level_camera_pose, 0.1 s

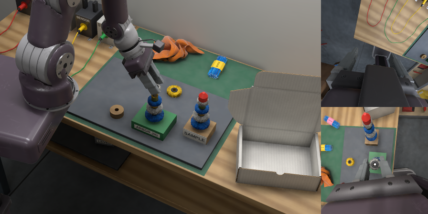R 14 1047 1122, 49 87 -12, -23 0 -97, 32. L -537 913 1419, 0 100 0, 96 0 -29, 94. Base. Camera 1229, 2 71 70, 100 -3 0
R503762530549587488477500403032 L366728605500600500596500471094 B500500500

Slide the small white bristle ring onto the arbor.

R503765530549587488477500403027
